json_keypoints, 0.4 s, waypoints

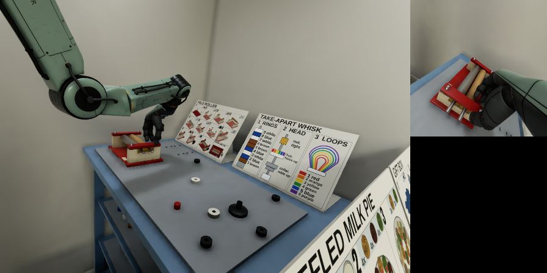R 554 204 115, -4 -3 -100, 3 100 -3, 36, tips 19 30 149, 31 87 150, 8 82 149, -13 49 79. Base. Camera 123 -541 370, 68 69 -25, 73 -68 13
{"arm": {"points": [559.5, 208.2, 235.2, 553.4, 176.6, 116.3, 555.2, 232.4, 114.5], "thumb": [18.9, 29.7, 148.8], "index": [30.9, 87.0, 150.4], "middle": [8.0, 82.3, 149.4], "ring": [-13.5, 48.6, 79.4]}, "base": [0.0, 0.0, 0.000]}

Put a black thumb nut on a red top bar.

{"arm": {"points": [604.4, 181.3, 253.6, 592.2, 153.2, 134.5, 608.3, 204.7, 132.9], "thumb": [19.1, 28.9, 148.8], "index": [31.0, 83.2, 150.4], "middle": [8.1, 82.3, 149.4], "ring": [-13.4, 48.3, 79.0]}, "base": [0.2, 0.0, 0.000]}
